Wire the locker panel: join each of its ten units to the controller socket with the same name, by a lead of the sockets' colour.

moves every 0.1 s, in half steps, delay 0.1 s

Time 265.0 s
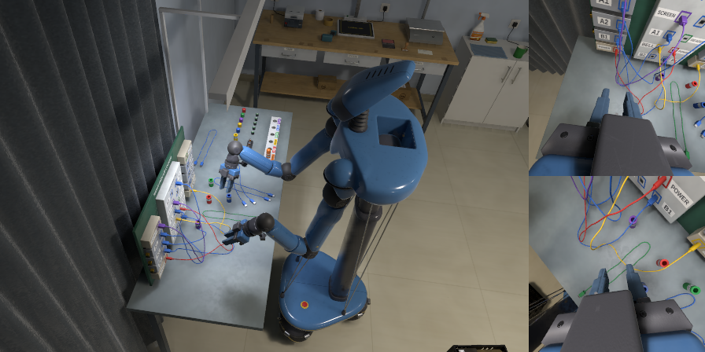C545 R470873594483588456414509551034e551860619 L478856501429569510514500599027e574873508

R558570581476448511500 L541528496
R554574576477452513500 L524518497499498498500
R551580566479460513500 L510508499
R548582556481466512500
R538576537486472510500
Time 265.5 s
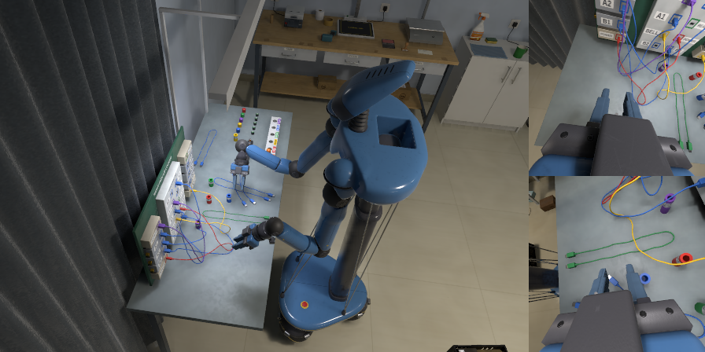C545 R484892612495576435401505513034e561865628 L485860501430570509513500599027e582874510

R529568519490480507500
R517548507493488504500
R509530502497494503500
R502514499
hold
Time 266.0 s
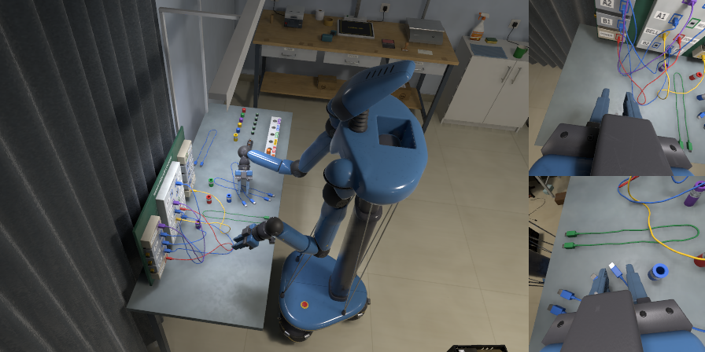C545 R490906615501570429400500499034e564866631 L484860501430571509513500599027e582874510

hold
hold
R502504491
R502512480
R503528476501500498500
R504542478501502498500
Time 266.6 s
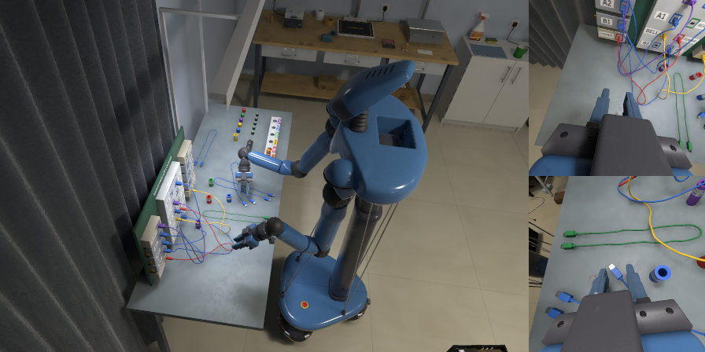C545 R490907613501570429400500499034e565866630 L484860501430571509513500599027e582874510

R504544484
R500540494
R500528500
R500516500
R500508500
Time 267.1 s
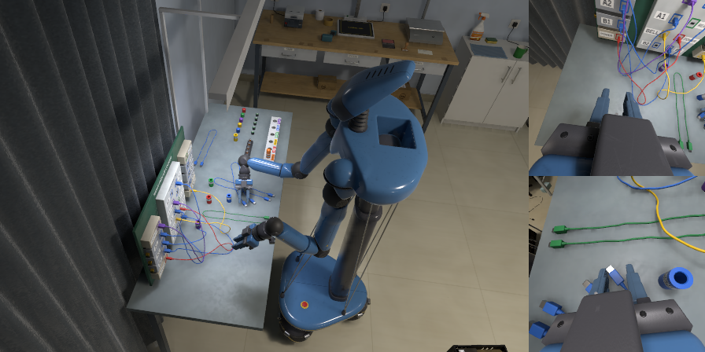C545 R490918610501571429400501500034e566867628 L484860501430571509513500599027e582874510

hold
hold
R500498500501500502466
hold
R500500500500500500500
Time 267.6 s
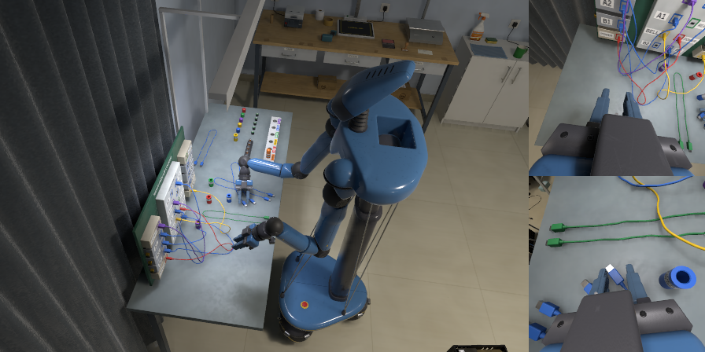C545 R490919610500571430400500500034e566867628 L484860501430571509513500599027e582874510

hold
hold
hold
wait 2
R500488500496502501500
R499472502492504500500
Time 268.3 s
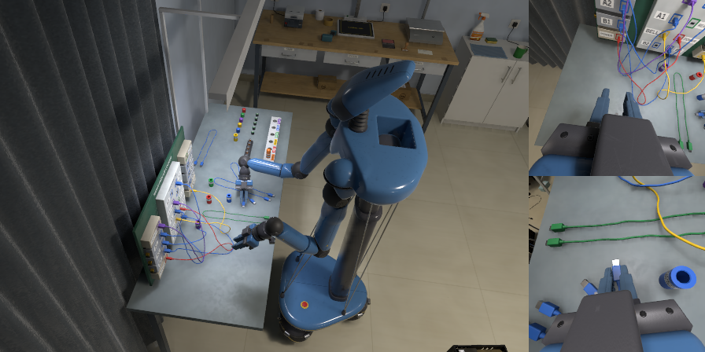C545 R490919610500571429400500500015e566867628 L484860501430571509513500599027e582874510

R497448509485508500500
R495422518480512502500
R494402535478516504500
R495392552478522504500
R495388566479526506500
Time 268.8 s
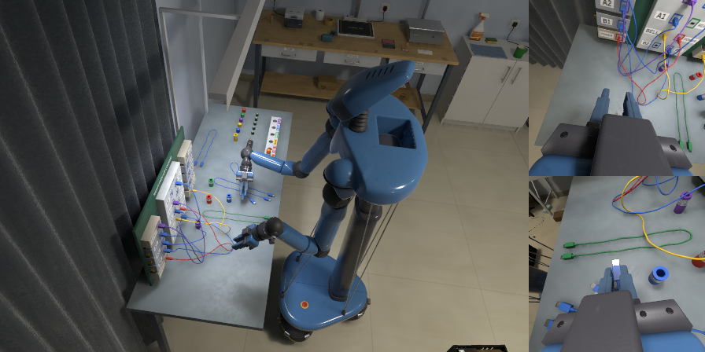C545 R489902614492560421400499509015e568867631 L484860501430571509513500599027e582874510

R496388576481528508500
R496384578483526507500
R496380570485524507500
R498370555486522508500
R501364537486516510500
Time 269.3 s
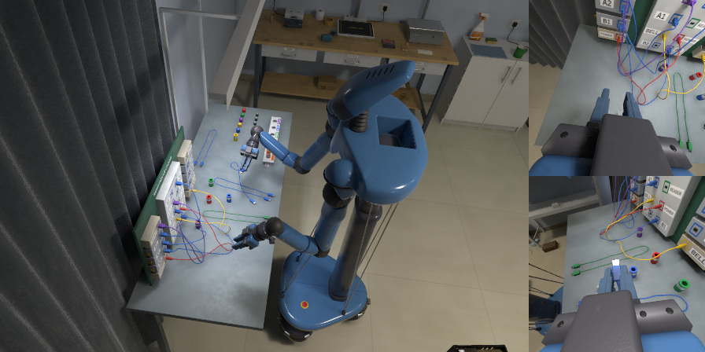C545 R488871634468546417406496534015e570866639 L484860501430571509513500599027e582874510

R505360517486510510500
R509358502486504508500
R511360488486500508500
R513360479488498508500
R516362470491496505500
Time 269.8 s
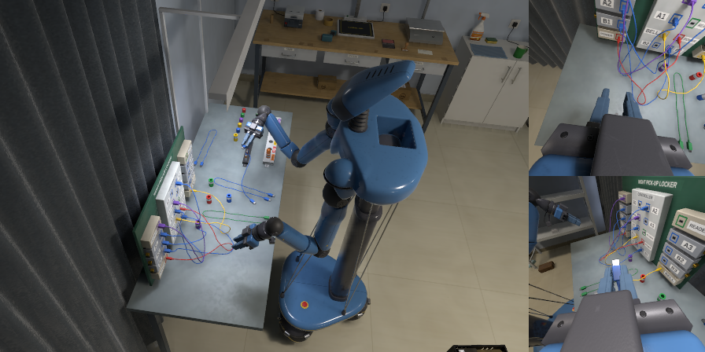C545 R490829637457532415410492542015e562860649 L484860501430571509513500599027e582874510

R518364463491494505500 L501502502502500499504
R520370461491494505500 L500506515509500495500
R520376461492494502500 L501514531517498488500
R519384459494494502500 L499524559531496478500
R517392459494496502500 L501534585542496466500
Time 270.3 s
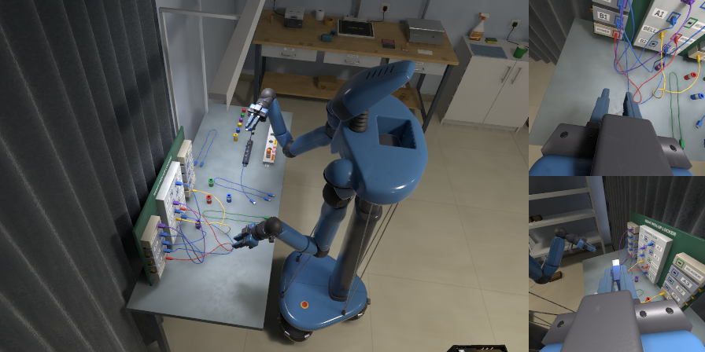C545 R496794627461525412408492539015e548848656 L485863506434574515511489599031e579874510

R516400462492496500500 L502542604549494456500
R517406466492498500500 L502546612549492448500
R515410468494500500500 L505548613547490442500
R514410471494502500500 L507548613542490437500
R511410474492504500500 L509546612537488435500
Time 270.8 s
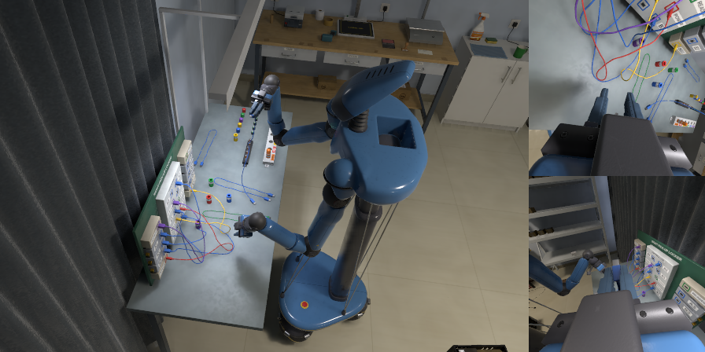C545 R499770618462521410407494537015e538835660 L485874532465583543492451587031e570873510

R510410478490504501500 L508546610532488434500
R507416483487506500500 L508546608527486431500
R505422488489508499500 L507546607525484430500
R504436493492508500500 L506548605520482429500
R503450495492506500500 L507550600517482430500
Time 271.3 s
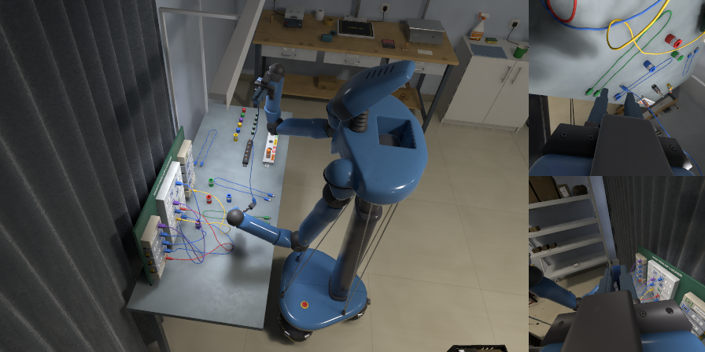C545 R502747613458513410410498543015e529819664 L487887562510576565447449568031e556869515

R501466498494504500500 L507550594511480434500
R500480500496502499500 L508552583506478438500
R500496500 L509548566503478447500
R502508499 L508540548500482458500
R502518499 L504530528498488473500
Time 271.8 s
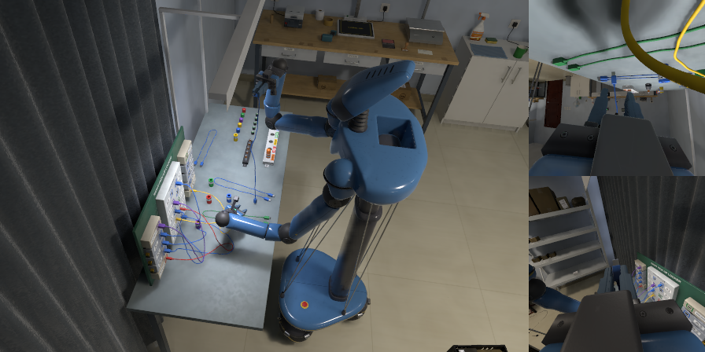C545 R502739612455509411411500546015e528814665 L490902587538553576414490550031e544863522

R502522499 L504520513499492484500
R502514499 L502508506
L501502502499498498500
R502500499
hold
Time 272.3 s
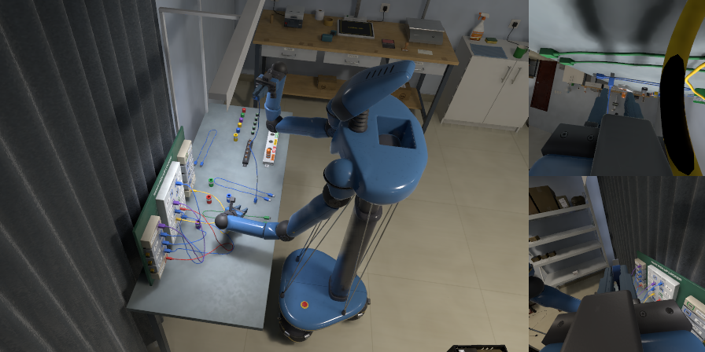C545 R502743612455509411411500546015e529817664 L491906590540550577411500546031e543863523

hold
hold
hold
hold
hold
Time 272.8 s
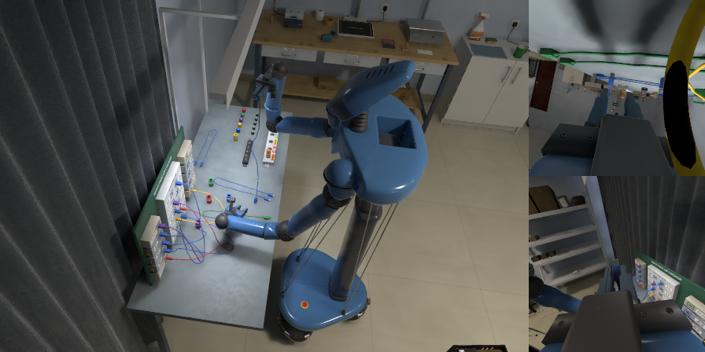C545 R502743612455509411411500546015e529817664 L491906590540550577411500546031e543863523

hold
hold
hold
hold
hold
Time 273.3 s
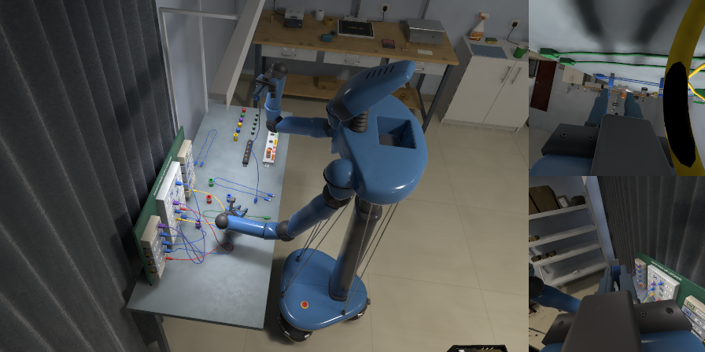C545 R502743612455509411411500546015e529817664 L491906590540550577411500546031e543863523

hold
L507500508493502504500
L516504518481506508500
L529510535467508514500
L538514551456508521500
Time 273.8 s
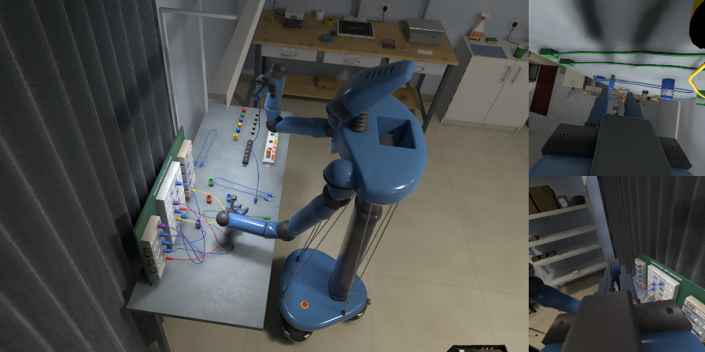C545 R502743612455509411411500546015e529817664 L492906592540556573412501548031e544863525

L542518556456504526500
L540522555462502526500
L532522551473500521500
L526520544485500513500
L522516537493500506500
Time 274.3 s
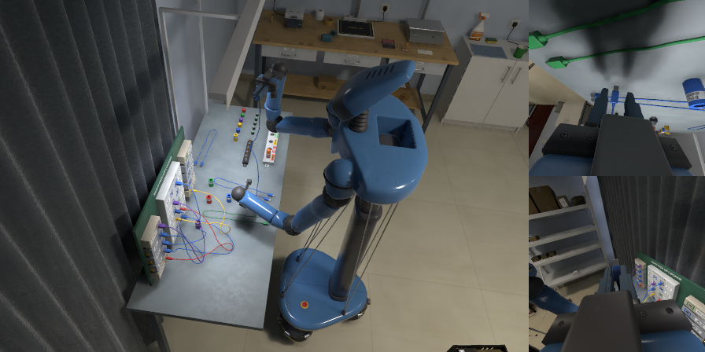C545 R502743612455509411411500546015e529817664 L503911606527585546414500551031e553865534

L517512530
L512508519
L508504512500498500468
hold
hold
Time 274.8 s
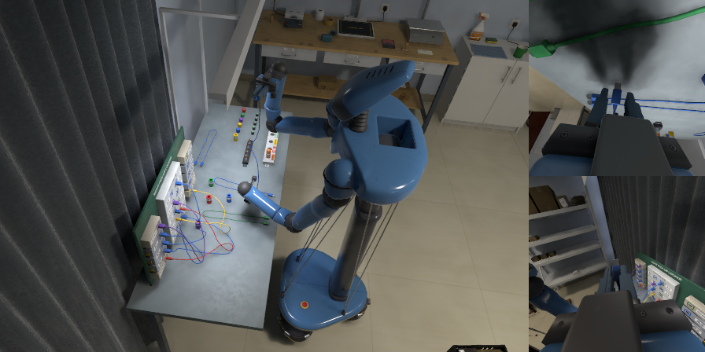C545 R502743612455509411411500546015e529817664 L507915613524587543413499550031e554864537

hold
hold
hold
hold
hold
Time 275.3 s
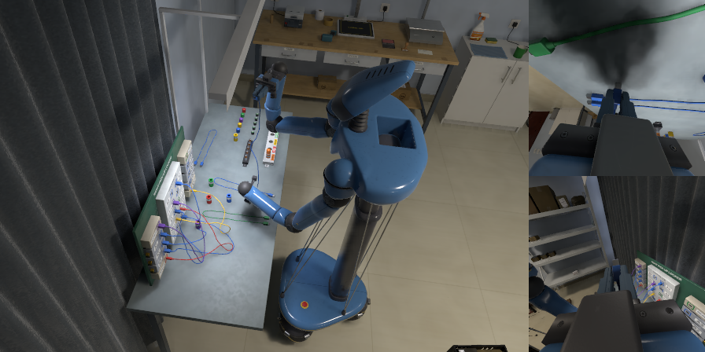C545 R502743612455509411411500546015e529817664 L507915613524587543413499550014e554865537

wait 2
R497510509501502498500 L498484499502502501500
R493524525503506495500 L494466495507506504500
R490546545503508491500 L488438489511508509500
R487566562504512486500 L484414480515510514500
R486578571505514482500 L478398469516510518500
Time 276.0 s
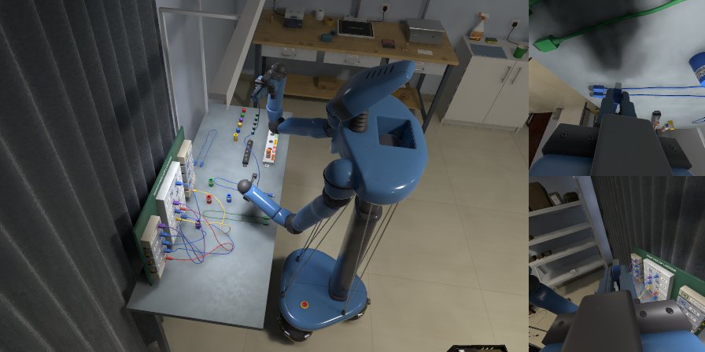C545 R500750619451513414413504550015e532821666 L505904612521585548416491553014e555865536

R487582569504512480500 L474390462515510523500
R487582560502512480500 L469390453514508525500
R485582553502512480500 L467394447512506528500
R484578543501510481500 L464398444509504531500
R481576535499508482500 L461400441508500533500
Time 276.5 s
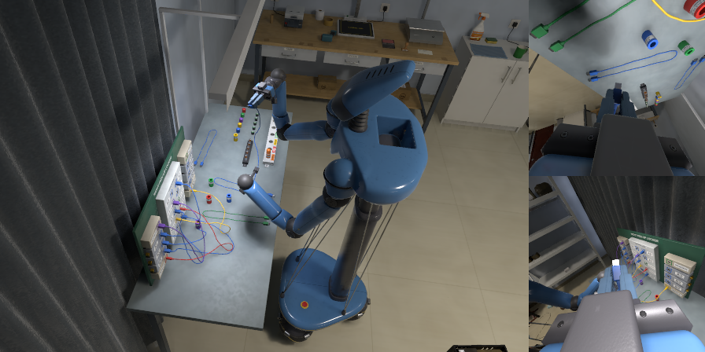C545 R496773637445524420422518560015e544834669 L497875600505581558425465556014e554866530

R476574526498508480500 L460400437507498536500
R471572515498506480500 L457402434505496536500
R465568502497506482500 L456404432503492537500
R458568494497506482500 L455404428503490539500
R451570483499508482500 L455406426500490542500
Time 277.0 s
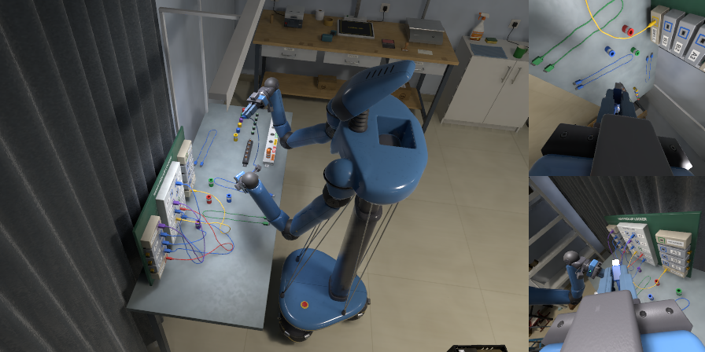C545 R487795641445532423431535564015e549846661 L484846580472574561442436550014e547864526

R444570475498508480500 L455408426498488542500
R435570463500508479500 L455410426496486541500
R425570452502510480500 L455414428493486540500
R420568443503514482500 L458426435490486536500
R418564441506516484500 L459440446489488533500
